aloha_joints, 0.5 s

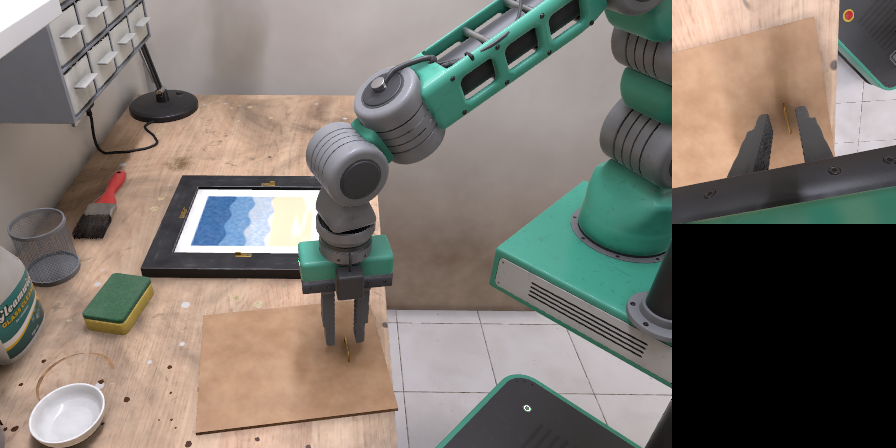R joints -70 16 21 87 0 55 106, 232 465 39, 0 0 -100, -59 -81 0, 28. Torso joints 521. Camera -149 849 612, 58 -56 -59, -70 -72 0
[-1.214, 0.287, 0.375, 1.513, -0.005, 0.965, 1.845, 0.26, 0.521]

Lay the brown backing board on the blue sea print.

[-1.215, 0.295, 0.398, 1.532, -0.004, 0.916, 1.845, 0.00, 0.521]
